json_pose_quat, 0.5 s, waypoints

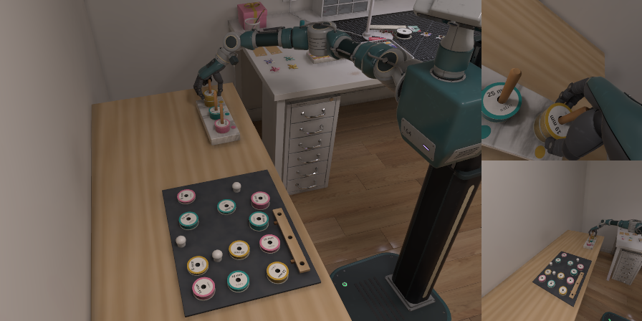R 467 -698 77, 1 3 -100, 99 -17 0, 49, tips 15 14 124, 24 77 126, 6 78 125, -10 43 56, -22 41 51. Base. Camera 825 700 948, -25 -72 -64, -94 34 -3
{"arm": {"position": [0.467, -0.698, 0.077], "rotation": [0.010, -0.764, -0.645, -0.015], "gripper": 0.049, "thumb": [0.015, 0.014, 0.124], "index": [0.024, 0.077, 0.126], "middle": [0.006, 0.078, 0.125], "ring": [-0.010, 0.043, 0.056], "little": [-0.022, 0.041, 0.051]}, "base": [0.000, 0.000, 0.000]}

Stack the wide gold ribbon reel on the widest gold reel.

{"arm": {"position": [0.467, -0.699, 0.093], "rotation": [0.010, -0.764, -0.645, -0.014], "gripper": 0.055, "thumb": [0.015, 0.010, 0.124], "index": [0.024, 0.081, 0.126], "middle": [0.006, 0.082, 0.125]}}
